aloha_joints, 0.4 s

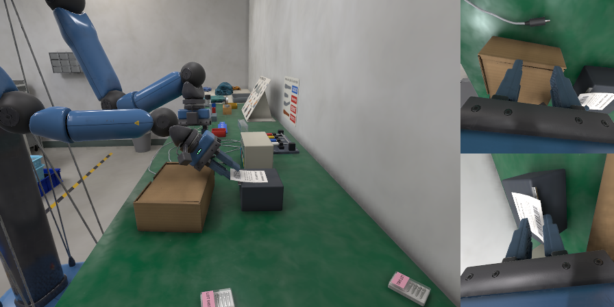R joints -32 28 62 -14 -39 -72, 682 124 94, 73 28 -62, -58 -22 -79, 21. L joints 2 16 99 10 -111 -71, 537 193 120, 7 -16 -98, 96 29 2, 44. Torso joints 713. Base. Camera 912 -492 381, -34 88 -34, 94 35 -1
[0.029, 0.286, 1.721, 0.174, -1.934, -1.238, 0.47, -0.564, 0.484, 1.074, -0.251, -0.679, -1.252, 0.23, 0.713, 0.000, 0.000, 0.000]

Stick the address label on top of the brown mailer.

[0.028, 0.285, 1.723, 0.173, -1.934, -1.237, 0.47, -0.564, 0.481, 1.083, -0.250, -0.685, -1.254, 0.00, 0.713, 0.000, 0.000, 0.000]
